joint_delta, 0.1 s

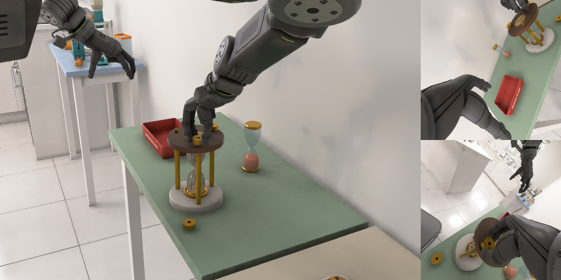R joints 85 52 -121 111 98 -27 -38, 409 -129 173, 0 -2 -100, 10 99 -2, 20, tips 13 24 104, 20 57 105, 5 56 105, -8 35 48, -18 35 43. L joints 62 69 -91 133 27 -54 37, 431 211 229, 20 24 -95, -77 64 0, 81, tips 13 11 103, 20 -89 104, 5 -89 105, -8 -34 56, -18 -32 50. Torso joints 931. Base. Camera -128 -685 533, 65 63 -42, 70 -71 1

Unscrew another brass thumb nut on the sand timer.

R443446600389701276078485t500513496i499493498m500492497r500501499l500500500 L500500500499501501499500t500500500i500500500m500500500r500499499l500500500 B500500500
